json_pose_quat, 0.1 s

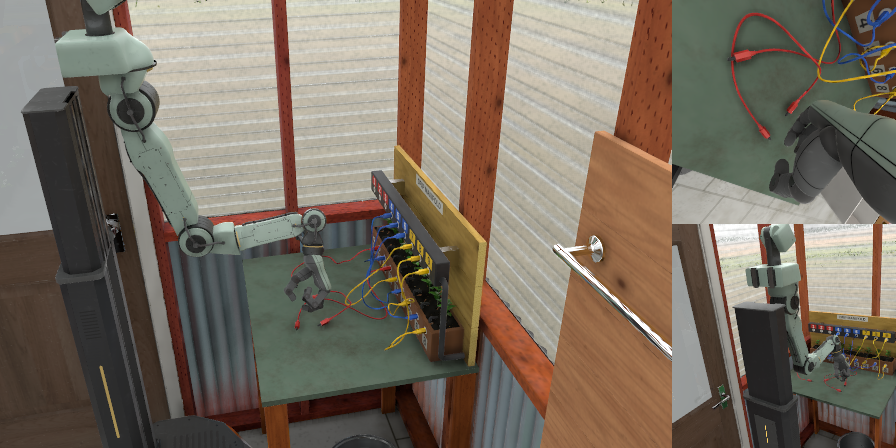R 455 -107 85, -71 -32 -63, 70 -21 -68, 14, tips 22 33 128, 23 80 130, 8 52 89, -13 48 80. Base. Camera 287 -1622 1121, 17 88 -45, 98 -20 -2
{"arm": {"position": [0.455, -0.107, 0.085], "rotation": [0.137, -0.664, -0.613, 0.405], "gripper": 0.014, "thumb": [0.022, 0.033, 0.128], "index": [0.023, 0.080, 0.130], "middle": [0.008, 0.052, 0.089], "ring": [-0.013, 0.048, 0.080]}, "base": [0.000, 0.000, 0.000]}

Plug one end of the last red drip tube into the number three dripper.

{"arm": {"position": [0.459, -0.105, 0.081], "rotation": [0.174, -0.558, -0.690, 0.427], "thumb": [0.022, 0.032, 0.129], "middle": [0.008, 0.053, 0.089]}}
